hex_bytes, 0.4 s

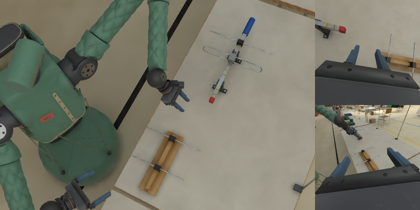R -344 1517 352, 77 28 57, 62 -17 -76, 110. L -7 1695 759, 56 78 -28, -45 0 -89, 47. Camera 1872, -7 91 41, 100 8 0

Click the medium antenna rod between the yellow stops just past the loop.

8017FC7FB7FE800801000744AAE7EE7FC7C7800997
